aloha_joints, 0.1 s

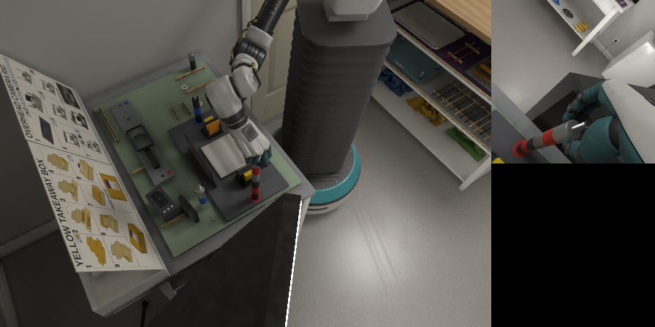R joints 37 31 89 56 -97 -35, 544 -346 1071, 0 0 -100, 71 70 0, 16, tips 10 31 123, 24 61 124, 6 63 124, -9 41 57, -21 40 52. Torso joints 447. Base. Camera 1103 -390 1948, -53 1 -85, 4 100 -1
[0.644, 0.544, 1.558, 0.980, -1.698, -0.612, 0.16, 0.010, 0.031, 0.123, 0.024, 0.061, 0.124, 0.006, 0.063, 0.124, -0.009, 0.041, 0.057, -0.021, 0.040, 0.052, 0.447, 0.000, 0.000, 0.000]

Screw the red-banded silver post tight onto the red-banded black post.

[0.597, 0.538, 1.636, 0.888, -1.649, -0.436, 0.00, 0.019, 0.061, 0.110, 0.022, 0.048, 0.120, 0.006, 0.049, 0.118, -0.010, 0.042, 0.056, -0.021, 0.040, 0.052, 0.447, 0.000, 0.000, 0.000]
